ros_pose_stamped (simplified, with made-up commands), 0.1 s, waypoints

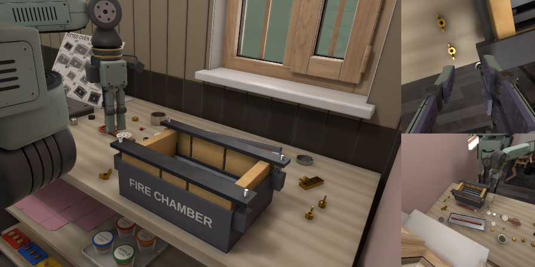R 506 147 179, 0 -1 -100, -32 -95 1, 32. Base. Camera 57 -407 463, 76 51 -41, 57 -82 6
pose: {position: {x: 0.5065, y: 0.1475, z: 0.1787}, orientation: {x: 0.987, y: -0.160, z: 0.001, w: 0.006}}
gripper: {position: 0.0318}
base: {forward: 0.0000, left: 0.0000, turn_left: 0.000}

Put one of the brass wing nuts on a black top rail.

pose: {position: {x: 0.5056, y: 0.1835, z: 0.1087}, orientation: {x: 1.000, y: -0.005, z: 0.002, w: 0.000}}
base: {forward: 0.0000, left: 0.0001, turn_left: 0.000}
